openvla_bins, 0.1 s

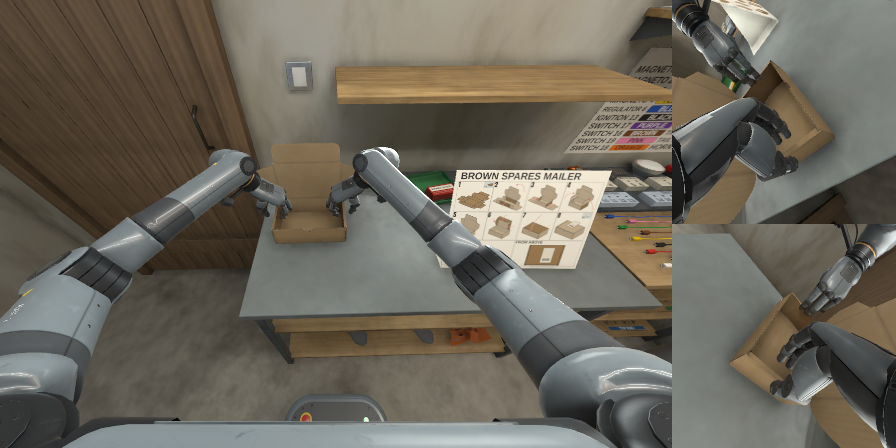R 25 -43 749, 4 51 86, -100 5 1, 30, tips 17 22 124, 26 69 125, 6 69 124, -13 42 62. L -203 -33 744, -16 52 84, -99 -4 -16, 30, tips 17 -22 123, 26 -69 124, 6 -69 124, -13 -40 63. Base. Head 0 48. Camera 1422, 0 -67 -74

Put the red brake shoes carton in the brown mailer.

132 122 118 132 137 149 118 128 123 128 129 133 128 128 132 128 128 128 128 123 130 112 128 122 110 80 128 128 128 128 128 128 128 128 128 128 128 128 128 128 128 128 128
